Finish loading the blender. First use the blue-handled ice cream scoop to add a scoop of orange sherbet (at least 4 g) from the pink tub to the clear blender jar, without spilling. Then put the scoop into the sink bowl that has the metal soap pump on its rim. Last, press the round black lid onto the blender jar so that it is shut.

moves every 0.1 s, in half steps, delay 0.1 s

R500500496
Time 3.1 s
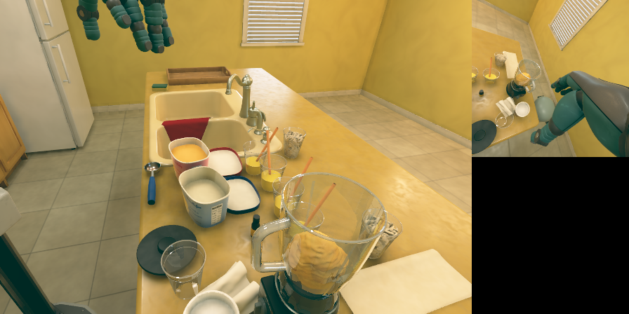C532 R467511332500600500587500451093t515490622i521603619m504605623r487605619l472601598e424479340

R497508508500496500500t500501500i500499500m500499500r500499500
R490520523500492500500t501500500i500499500r500499500
R483534545500486502500t500501500r500498500l500498501
R476546564502480502500t500508501i500497501m500498500r500497500l500497502
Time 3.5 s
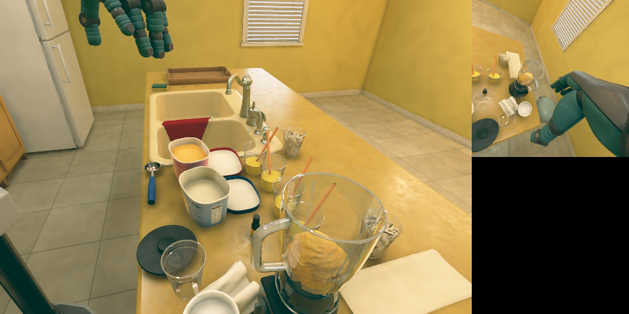C532 R466514335500600499589500455093t515491622i521602619m504604623r487604620l472601598e423481341

R471556578502476502500t500502500i500500501r500499500l500499500
R466560584502476502500t500503500i500497501m500496500r500497500l500498501
R466560584502474502500t500502500m500495500r500496500l500498501
R468562584502474502500t500503500
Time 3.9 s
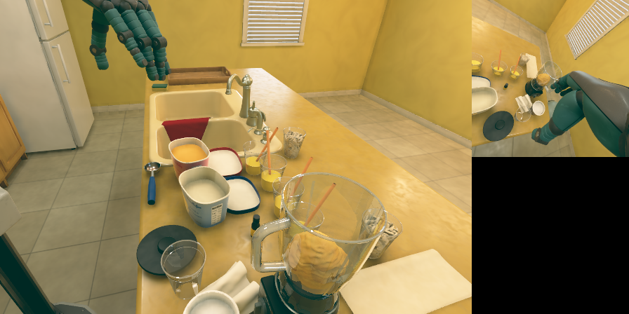C532 R459526353499600499596501471091t515495622i521600620m504601623r488601620l472599600e416491352

R468562584502474502500t500504500m500496500r500496500
R468560586502474502500m500497500
R468562584502474502500t500503500i500504499m500496500r500497500l500499500
R468560584502474502500t500505500i500501500m500498500l500497501
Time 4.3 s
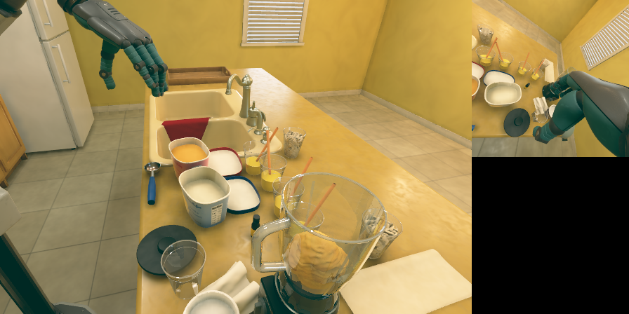C532 R453538370498600499599502488085t515498622i521599620m504597623r488597620l472597601e409503363

R468560584502474502500t500514500i500495501m500496500
R468560586502474502500t500501500i500499500r500498500l500502499
R468562586502474502500t500501500i500498501m500495500r500496500l500501500
R468562586502474502500t500498499i500497501l501498501
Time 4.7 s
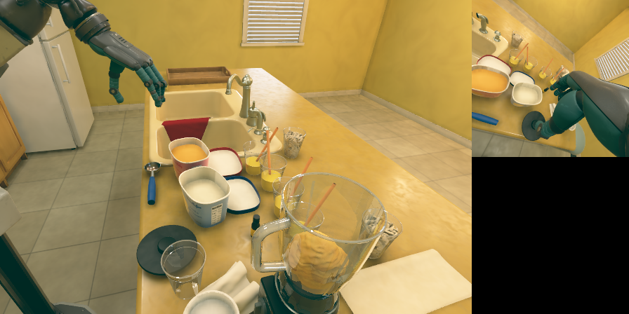C532 R445553391497600498599504509075t515506623i521598620m504593623r488594620l472596601e403515374

R468560582502474502500t500501500i500494502m500496500r500496500
R470556580502476502500t500502500i500492502r500496500l500495502
R475548568502480502500t500502500i500496501m500497500l500496502
R480538551502484502500i500495501l500496502
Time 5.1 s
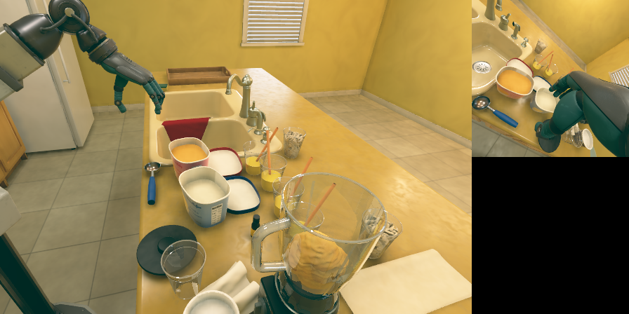C532 R439566410496600497596505527069t515506622i521592622m504588623r488589620l472592603e398526385

R490522529504490500500i500498500l500497501
R497508510502496500500t500510500i500494501m500496500
Rt500499500i500499500m499500500
Rt500501500i500497500m500499500
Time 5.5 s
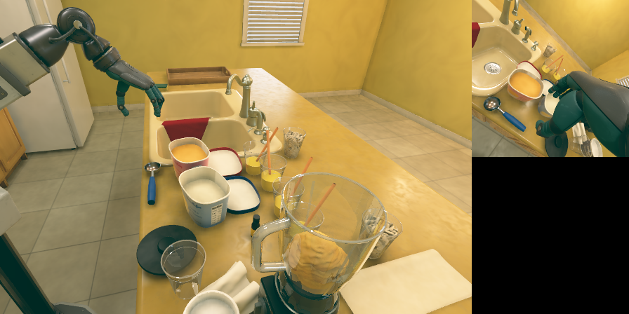C532 R437570416495600498594505533060t515511622i521587623m504585623r488588620l472589604e397530389

Rt500496500i500501500m500502500
hold
Ri500501500
R502496494
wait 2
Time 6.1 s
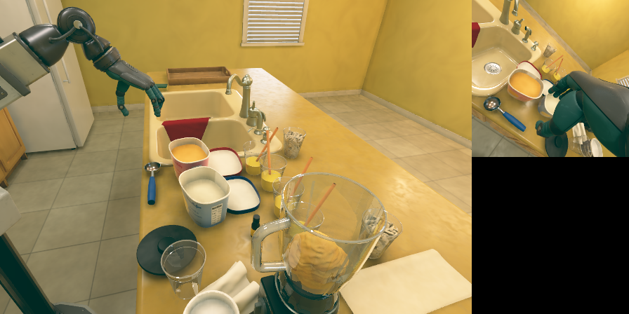C532 R437570415495600498594505533064t515508622i521587623m504587623r488588620l472589604e397530389

hold
R502502496
R502510496e500510500
R500520496e500522502
R500528496e500530500
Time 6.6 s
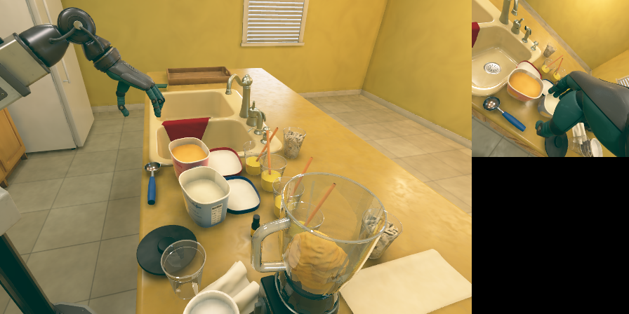C532 R437570415495600498594505533064t515508622i521587623m504587623r488588620l472589604e397531389

R500534498e500536502
R500544498e500546502
R502552496e500552500
R502560496e500558500
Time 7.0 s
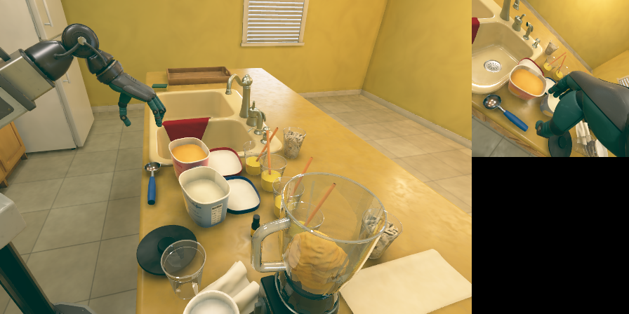C532 R437579415495600498594505533064t515508622i521587623m504587623r488588620l472589604e397539389

R500556496e500556500
R500546498e500548500
R500542498e500544502
R500542496e500544500
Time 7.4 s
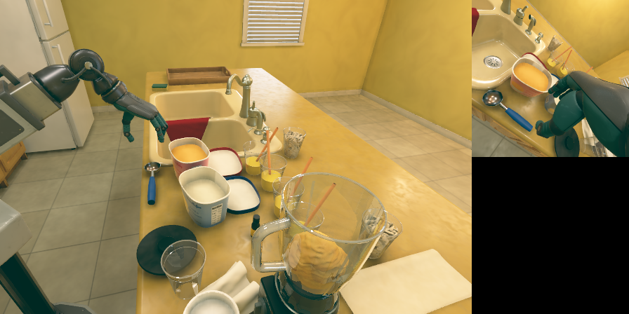C532 R437591415495600498594505533064t515508622i521587623m504587623r488588620l472589604e397550389

R500544496e500546502
R502540498e502542500
R502540498e502542502
R500546496e500546500
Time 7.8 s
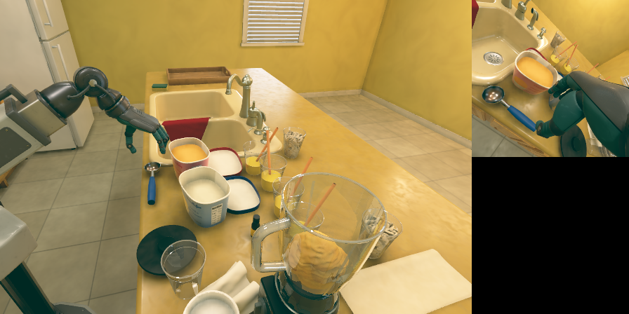C532 R437600415495600498594505533064t515508622i521587623m504587623r488588620l472589604e397560389

R500540496e500542500
R500538498e500540500
R500542498e500544502
R502542498e500544500
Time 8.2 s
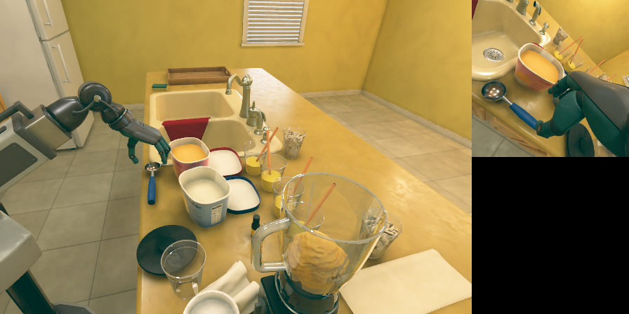C532 R437609415495600498594505533064t515508622i521587623m504587623r488588620l472589604e397569389

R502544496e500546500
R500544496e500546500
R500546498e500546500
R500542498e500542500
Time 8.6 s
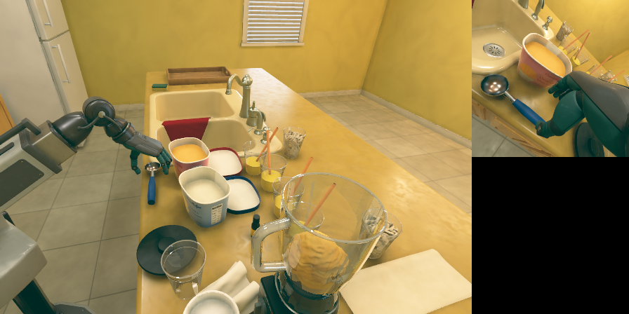C532 R437618415495600498594505533064t515508622i521587623m504587623r488588620l472589604e397579389

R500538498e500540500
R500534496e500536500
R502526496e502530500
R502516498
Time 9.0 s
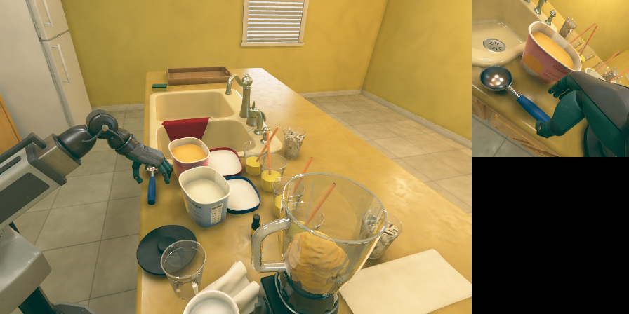C532 R437628415495600498594505533064t515508622i521587623m504587623r488588620l472589604e397588389

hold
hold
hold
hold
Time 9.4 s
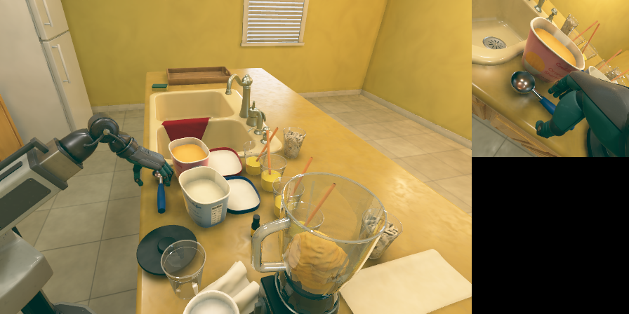C532 R437630415495600498594505533064t515508622i521587623m504587623r488588620l472589604e397590389

hold
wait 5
R509500489502498498500t500502500i500501500m500499500l500505498
R515500481502498494500t500504500i500497500m500496500r500496500l500502500
R520500475503498492500t500505500m500495500l500498501
